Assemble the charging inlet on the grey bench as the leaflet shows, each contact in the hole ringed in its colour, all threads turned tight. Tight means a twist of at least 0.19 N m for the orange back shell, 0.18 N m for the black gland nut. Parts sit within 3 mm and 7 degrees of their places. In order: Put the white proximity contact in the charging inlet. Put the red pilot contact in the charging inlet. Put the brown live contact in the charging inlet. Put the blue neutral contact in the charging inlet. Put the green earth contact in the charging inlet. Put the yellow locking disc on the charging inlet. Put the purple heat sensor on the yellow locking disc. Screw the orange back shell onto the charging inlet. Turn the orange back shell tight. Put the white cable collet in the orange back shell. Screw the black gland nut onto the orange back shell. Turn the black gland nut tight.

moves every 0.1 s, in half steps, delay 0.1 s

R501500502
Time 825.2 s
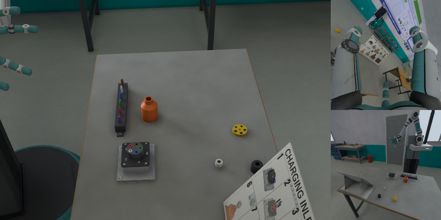C543 R411633445597511477477498403158t500410647i585472647m553573647r447573647l415472647e346543516

B501497500
B502490500
B504481500
B506471500
B508461500
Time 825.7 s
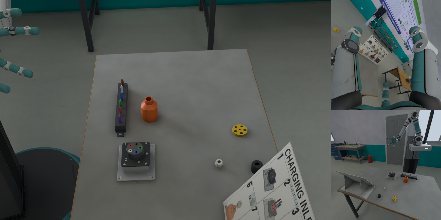C543 R413633442597510477477498403158t500410647i585472647m553573647r447573647l415472647e348543513

B510453500
B512447500
B513442500
B513437500
B514434499
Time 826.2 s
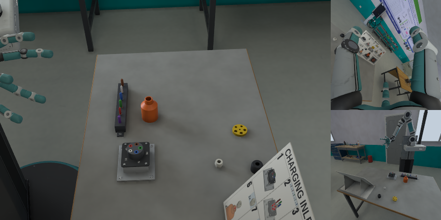C543 R426633418597511477477498403158t500410647i585472647m553573647r447573647l415472647e360543489

B514433499
B514434500
B514436500
B513440500
B512444500
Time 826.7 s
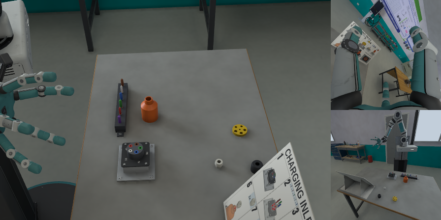C543 R444634385597511477477498403158t500410647i585472647m553573647r447573647l415472647e378543457

B511450500
B509458500
B507466500
B505475500
B503485500
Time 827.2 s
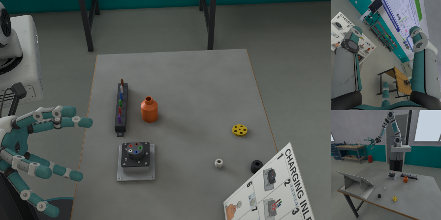C543 R457634361597511477477498403158t500410647i585472647m553573647r447573647l415472647e390543434

hold
hold
hold
hold
R503500497
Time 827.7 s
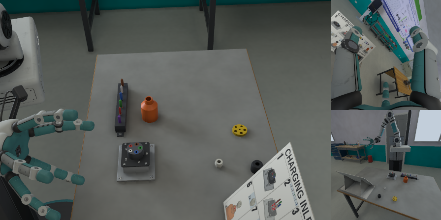C543 R457633360597510477477498403158t500410647i585472647m553573647r447573647l415472647e392543431

hold
hold
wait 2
Ri505498498l495498498
Ri514496493l486496493
Ri518494490l482494490
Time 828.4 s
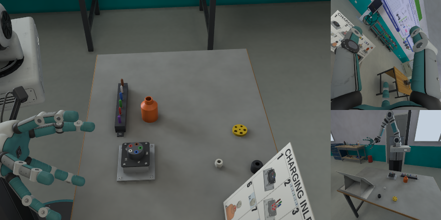C543 R458633359597511477477498403158t500410647i586472647m553573647r447573647l414472647e392543431

Ri520494486l480494486
Ri515495489l485495489
Ri510497492l490497492
hold
hold
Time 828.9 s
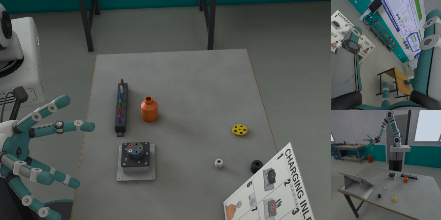C543 R458633359597511477477498403158t500410647i611464631m553573647r447573647l389464631e392543431

R513504515501494502500t500502500m499498500r501498500
R529508531500488506500t500505500m497496500r503496500
R552516551501478510500t500508500m495493500r505493500
R569522571502468512500t500510500m494492500r506492500
R575528585500462515500t500510500m494492500r506492500
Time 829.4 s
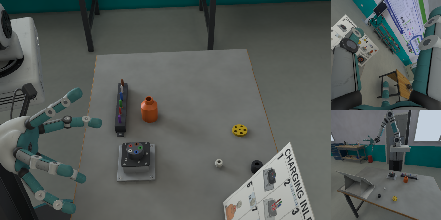C543 R464635366598515486487498401153t500415647i613463629m550568647r450568647l387463629e394543431

R573530592499460517500t500508500m494492500r506492500
R568530596499460517500t500506500m494491500r506491500
R561532600498458520500t500505500m494491500r506491500
R554534604496458520500t500506500m494491500r506491500
R549536608493458519500t500507500m493491500r507491500
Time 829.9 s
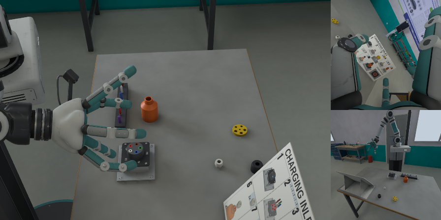C543 R482644392593530522523498403122t500428647i613463629m540555647r460555647l387463629e401543433

R541536611492456519500t500508500m493491500r507491500
R536538612490454520500t500508500m493491500r507491500
R527538613488454521500t500508500m493491500r507491500
R519540613483452520500t500508500m493491500r507491500
R513540613481452519500t500508500m493491500r507491500
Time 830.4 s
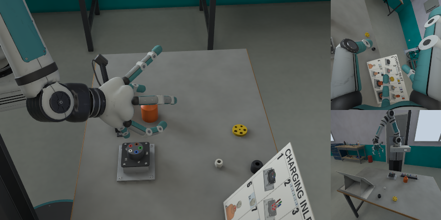C543 R492655423570549552561498421092t500440647i613463629m530542647r470542647l387463629e409543436

R509540613480452517500t500509500m493490500r507490500
R502538613478450515500t500510500m493490500r507490500
R495536611475448512500t500511500m493490500r507490500
R490534608471446509500t500511499m493490499r507490499
R487534605470446505500t500511499m493490499r507490499
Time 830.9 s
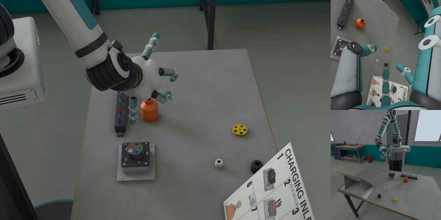C543 R493667454533570564590496457060t500455647i613463629m520528647r480528647l387463629e417544444

R486530601471446503500t500511500m493491500r507491500
R483528600473444500500t500511500m497496500r503496500
R480524596472444498500t500511500m497496500r503496500
R478520595473444494500t500511500m497496500r503496500
R474516596476444491500t500511500
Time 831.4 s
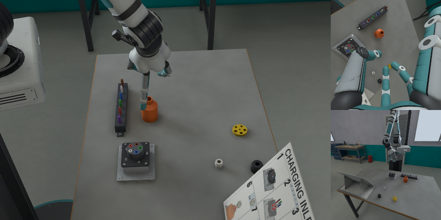C543 R488676481501586550599493510031t500472647i613463629m512517647r488517647l387463629e422544456

R471514595478444490500t500506497i499500501m495493497r505493497l501500501
R467510594478444490500t500501500i499500500m500499500r500499500l501500500
R463506596479444488500t500501501m501501500r499501500
R459504595483442486500t500506498i499500500m498496498r502496498l501500500
R452502595485442486500t500500501i503499497m501501500r499501500l497499497
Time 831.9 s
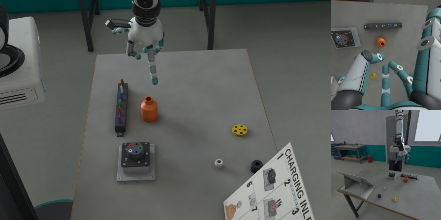C543 R481680505489595529582492557017t500481646i611464631m509512646r491512646l389464631e421545470

R447502592485442486500t500500501i502499498l498499498
R442500590488444487500i505499496l495499496
R442498581489448487500i503499498l497499498
R443496573490452488500i504499496l496499496
R448496561491458490500
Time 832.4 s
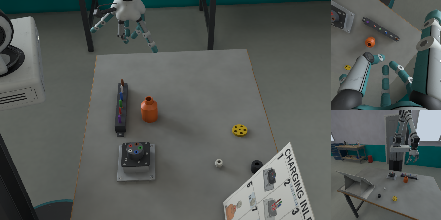C543 R466681532494600507535496593018t500483647i610464632m510513646r490513646l390464632e416545482

R456496547493466492500
R468496531496476495500
R479496519499486496500
R490498507499492498500
hold
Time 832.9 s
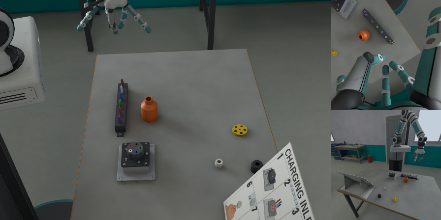C543 R456681544500600500508500600018t500483647i613464629m510514646r490514646l387464629e411545488

hold
hold
hold
R497498497
R496496495
hold
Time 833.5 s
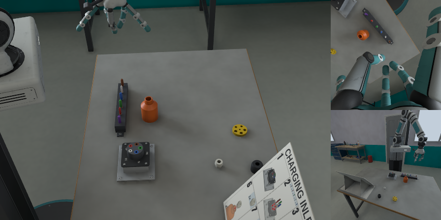C543 R455681544500600500506500600018t500483647i613463629m510514646r490514646l387463629e411545488

hold
hold
R499502498
R499510498e501512502
R499522496e500526500
R499534496e500538500
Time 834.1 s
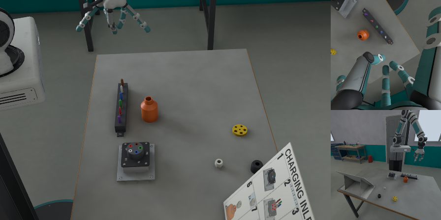C543 R455682544500600500506500600018t500483647i613463629m510514646r490514646l387463629e411546488

R499544498e503544503
R499550498e504546507
R499544498e503544503
R499542496e501542502
R497538497e500540500
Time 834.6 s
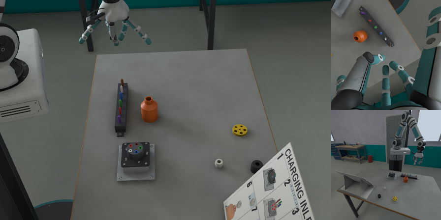C543 R455694544500600500506500600018t500483647i613463629m510514646r490514646l387463629e412557489

R497538497e500540500
R499538498e500540500
R499540498e501542502
R499538498e500542500
R499538498e500542500
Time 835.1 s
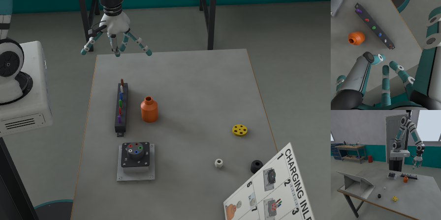C543 R455705544500600500506500600018t500483647i613463629m510514646r490514646l387463629e412569489

R499538498e500542500
R499540496e500542500
R499538496e500542500
R499534498e497540499
R497526499e494538494
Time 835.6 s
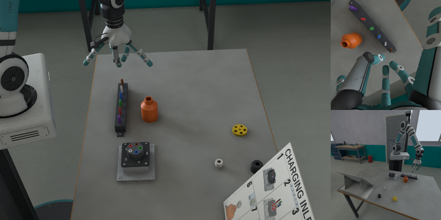C543 R455716544500600500506500600018t500483647i613463629m510514646r490514646l387463629e412580488

R497514499e496524495
hold
hold
hold
hold
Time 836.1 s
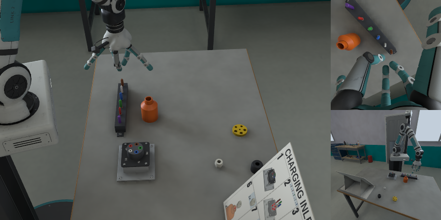C543 R455720544500600500506500600018t500483647i613463629m510514646r490514646l387463629e411585487

hold
R498518494
R495538491
R494560487502502499500
R493572485
R494570489
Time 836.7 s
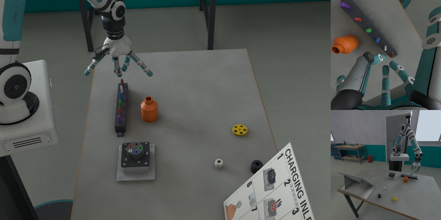C543 R454728543500600500507500600018t500483647i613463629m510514646r490514646l387463629e414587491

R496558495t500503499m499499500r501499500
R497542497t500506499m497497500r503497500
R499526496
R499512498t500504500m497496500r503496500
R499504498500502500500t500504500m497496500r503496500
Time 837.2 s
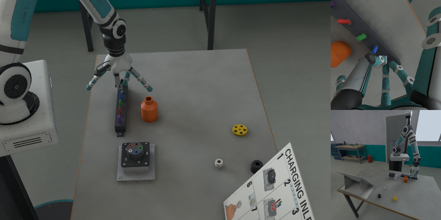C543 R454742542500600500507500600011t500488646i613463629m508512647r492512647l387463629e420593499

Rt500504500m497496500r503496500
Rm497495500r503495500
R499498498500498500500t500504497i500500501m497497497r503496497l500500501
Rt500512492i496501504m493491492r507491492l504501504
Rt500519486i494502505m490487488r511486487l506502505
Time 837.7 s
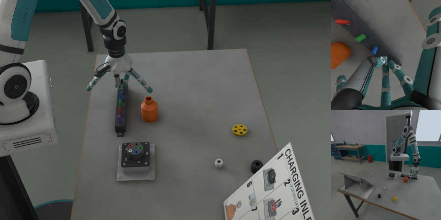C543 R454743542500600500507500600004t500490647i613463629m506508648r494508648l387463629e421594500

Rt500520486i492502507m489485488r511485487l508502507
R497496499i493502506r511485488l507502506
R497484499i495502503l505502503
R499470496i496501503m489486489l504501503
R498450494i497501502l503501502
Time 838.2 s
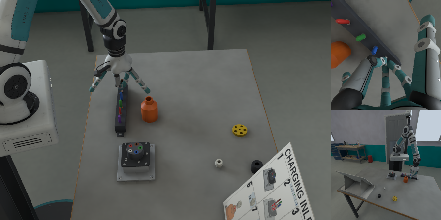C543 R454742542500600500507500600002t500492645i602467638m506507646r494508646l398467638e420593499

R499432492500504500500i495502503l505502503
R504428472501512502500i497501502l503501502
R508434447501520502500i497501502l503501502
R513446420500532500500i497501502l503501502
R514458399500544500500i498501501l502501501
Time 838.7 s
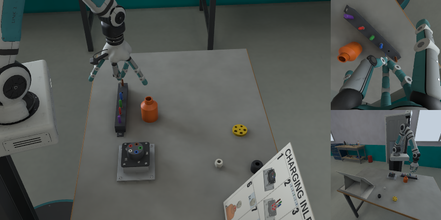C543 R455726536499600501515499599002t500492645i598468641m506507646r494508646l402468641e412585486

R515466390498550501500
R517470390498552501500
R517476388498554501500i498500501l502500501
R518480385498558501500
R519484383497562499500
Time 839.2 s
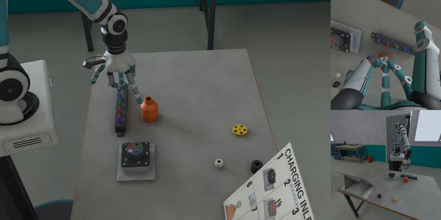C543 R460717508499600501558499582002t500492645i595469643m506507646r494508646l405469643e403579469

R521488382497564499500
R521496382498566501500
R524502383498566501500
R519506389496562501500
R514512399496556501500
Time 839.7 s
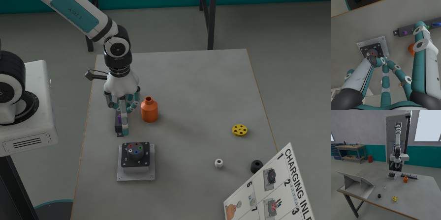C543 R465714479499600502592500540002t500492645i593469644m506507646r494508646l407469644e397578461

R508522426497542499500
R502530453497526499500
R500528479
R502520493
R501510497
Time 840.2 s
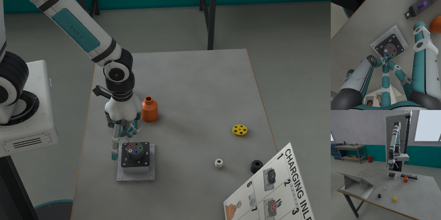C543 R467720459500600501600500502002t500492645i593469644m506507646r494508646l407469644e404579459

hold
hold
R498500501500502500500
hold
R499502498499500498500
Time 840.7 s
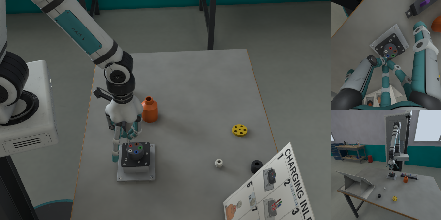C543 R468722459500600500600500502002t500492645i593469644m506507646r494508646l407469644e405579460

R499508498
R498512501499500498500
R500514500499500496500
R500510500
hold
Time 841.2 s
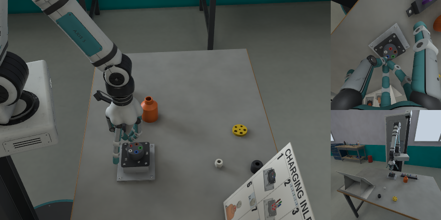C543 R468725460502600499600498502002t500492645i593469644m506507646r494508646l407469644e407579460

hold
hold
R499502498502500499500
R499506496
R499508496
R499510498
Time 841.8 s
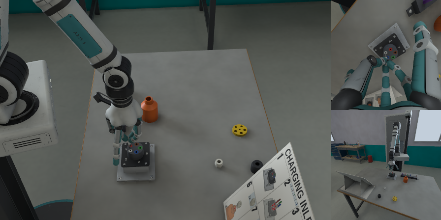C543 R468726459502600500600498502002t500492645i593469644m506507646r494508646l407469644e408580460

R499510498
R499508498
R499508498
R498510501
R500510500
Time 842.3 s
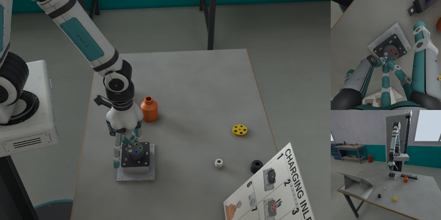C543 R468729459502600500600498502002t500492645i593469644m506507646r494508646l407469644e411580459

R499510498
R499508498
R497508499
R497510499
R499510498
